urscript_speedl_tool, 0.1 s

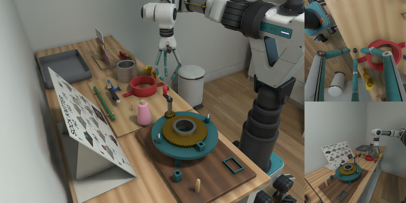R 43 556 970, 0 100 0, -90 0 43, 36, tips 0 -24 200, 21 13 200, -21 12 200. Base. Camera 648, -3 58 81, 100 5 0

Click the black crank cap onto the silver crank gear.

speedl(in_tool([-0.006, -0.003, 0.083, 0.00, 0.00, 0.00]), a=5)
rq_move(203)
set_thumb([0.000, 0.000, 0.000])
set_index([0.000, 0.000, 0.000])
set_middle([0.000, 0.000, 0.000])
set_base([0.000, 0.000, 0.00])
